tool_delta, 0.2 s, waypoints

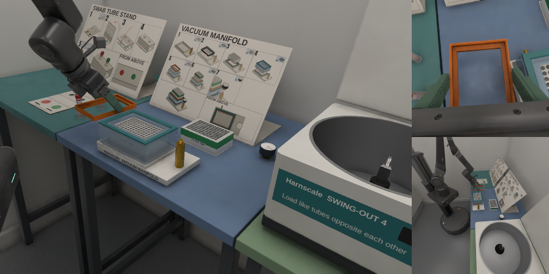R -245 367 858, 39 80 45, 74 1 -67, 93. Base. Camera 1281, 4 47 88, 100 -9 0

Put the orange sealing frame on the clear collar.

R519515473492504512491 B500500500
